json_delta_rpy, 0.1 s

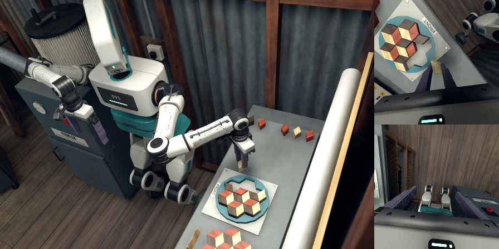R 370 42 1174, 0 0 -100, 0 -100 0, 128. L 134 575 966, -1 0 -100, -56 -83 1, 30. Base. Camera 877 923 2073, -55 -43 -71, -47 87 -16

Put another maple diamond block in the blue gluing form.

{"left": {"position": {"x": 20.0, "y": 1.5, "z": -0.5}, "rotation": {"roll": 0.0, "pitch": 0.0, "yaw": 0.9}, "grip": 0.16}}
